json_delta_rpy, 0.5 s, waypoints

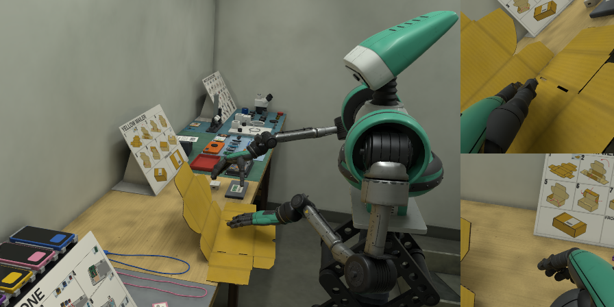R 507 -246 891, 14 52 -84, 99 -12 9, 96, tips 15 -12 123, 21 106 124, 4 106 126, -13 107 122, -28 104 102. L 352 -20 793, 23 -4 -97, -95 21 -23, 24, tips 55 -104 74, 27 -143 97, 6 -141 113, -18 -145 98, -40 -123 85. Base. Camera 205 1251 1540, 18 -92 -33, -97 -21 6

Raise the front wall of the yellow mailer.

{"right": {"position": {"x": -27.2, "y": 23.9, "z": -0.1}, "rotation": {"roll": -9.3, "pitch": -3.9, "yaw": 19.6}, "thumb": {"thumb_x": 0.0, "thumb_y": -0.4, "thumb_z": 0.9}, "index": {"index_x": -0.1, "index_y": -0.3, "index_z": 0.7}, "middle": {"middle_x": 0.0, "middle_y": 0.2, "middle_z": 0.0}, "ring": {"ring_x": 0.1, "ring_y": 0.0, "ring_z": 0.0}, "little": {"little_x": -0.3, "little_y": 0.0, "little_z": 0.2}}, "left": {"position": {"x": -12.7, "y": 9.3, "z": 22.8}, "rotation": {"roll": -2.2, "pitch": -6.9, "yaw": -3.3}, "grip": 0.31, "index": {"index_x": -0.1, "index_y": -0.2, "index_z": -0.3}, "middle": {"middle_x": -2.0, "middle_y": -12.0, "middle_z": -11.0}, "ring": {"ring_x": 0.1, "ring_y": -0.2, "ring_z": -0.2}, "little": {"little_x": 0.1, "little_y": 0.0, "little_z": 0.0}}, "base": {"forward": 0.0, "left": -0.1, "turn_left": 0.0}}
